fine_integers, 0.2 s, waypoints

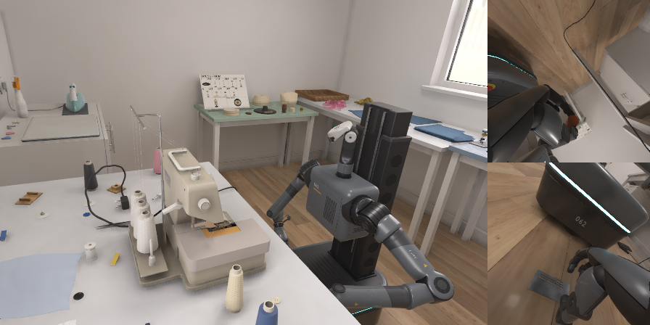R 24 -445 48, -1 1 -100, 12 99 1, 27, tips 17 17 109, 27 76 111, 6 44 74, -13 40 65. L 363 165 486, 15 -82 55, 0 56 83, 6, tips 17 -31 123, 25 -62 124, 6 -45 64, -14 -43 56. Base. Camera 937 974 1312, -36 -85 -38, -93 37 6
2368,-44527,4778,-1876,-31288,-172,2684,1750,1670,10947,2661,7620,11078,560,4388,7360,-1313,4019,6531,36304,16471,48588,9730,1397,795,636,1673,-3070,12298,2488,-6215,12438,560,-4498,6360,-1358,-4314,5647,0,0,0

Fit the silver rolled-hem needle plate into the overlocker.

1648,-44278,2769,-1693,-31290,-160,3142,1725,1346,10896,2681,7943,11023,560,4388,7460,-1310,4014,6733,36303,16468,48561,9724,1383,802,0,1960,-4290,12005,2389,-5020,12037,560,-4505,6360,-1350,-4322,5649,5,-1,-2
